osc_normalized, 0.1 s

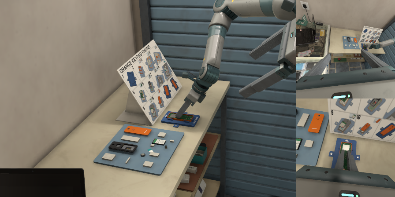R 460 -555 881, 42 -37 -83, -65 -76 1, 12. L 514 112 1360, 38 -65 -66, -61 -71 35, 128. Base. Camera 996 878 1757, -24 -86 -46, -95 30 -8

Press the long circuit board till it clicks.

[0.002, -0.002, 0.048, 0.000, 0.000, 0.000, 0.82, 0.003, -0.003, -0.001, 0.000, 0.000, 0.000, -1.00, 0.000, 0.000, 0.000]
